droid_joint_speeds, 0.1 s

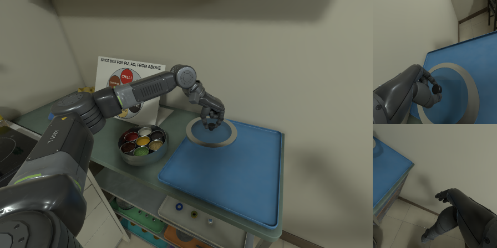R joints 105 58 -71 127 -101 96 -113, 405 -207 233, 0 0 -100, 100 0 0, 96, tips 15 -12 123, 21 106 124, 4 106 125, -13 107 122, -28 104 102. L joints 89 55 -80 85 100 -63 -21, 556 262 113, 0 0 -100, -67 74 0, 11, tips 15 -27 124, 15 -63 125, 7 -44 66, -10 -41 58, -21 -41 53. Torso joints 296. Base. Camera 85 49 502, 65 46 -60, 56 -83 -2

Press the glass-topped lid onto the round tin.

[0.00, 0.00, 0.00, -0.01, 0.00, 0.00, -0.01, 0.00, 0.000, 0.000, 0.000, 0.000, 0.000, 0.000, 0.000, 0.000, 0.000, 0.000, 0.000, 0.000, 0.000, 0.000, 0.000, -0.03, 0.71, 0.07, 0.56, -0.17, 0.02, 0.44, 1.00, 0.000, 0.000, 0.000, 0.000, 0.000, 0.000, 0.001, -0.006, -0.014, -0.005, -0.008, -0.009, 0.000, 0.000, 0.000, 0.000, 0.000, 0.000, 0.00]
